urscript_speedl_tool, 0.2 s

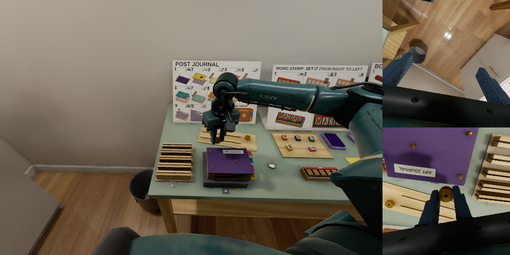R 95 420 405, 0 100 1, -94 0 -33, 23. L -414 126 64, 0 100 0, -93 0 -37, 110. Base. Head -22 42. Camera 541, 0 67 74, 100 0 0

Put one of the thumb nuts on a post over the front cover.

speedl(in_tool([0.003, 0.051, 0.017, 0.00, 0.00, -0.61]), a=5) # right
rq_move(255) # right
speedl(in_tool([0.000, 0.000, 0.000, 0.00, 0.00, 0.00]), a=5) # left
rq_move(0) # left
set_base([0.000, 0.000, 0.00])
set_head([0.00, 0.00])
